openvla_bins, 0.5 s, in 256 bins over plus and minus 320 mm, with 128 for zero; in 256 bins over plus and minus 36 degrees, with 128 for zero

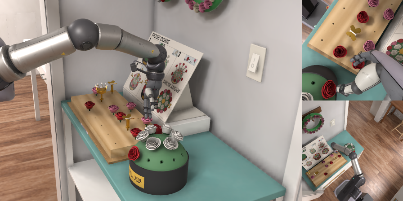R -3 41 1219, 5 92 -38, -19 38 90, 62, tips 12 2 104, 20 76 105, 5 76 105, -8 34 54. Base. Camera 1503, 3 -92 -39

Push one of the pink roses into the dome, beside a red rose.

105 111 156 180 34 152 196 128 128 128 128 128 128 128 128 128 128 128 128 128 128 128
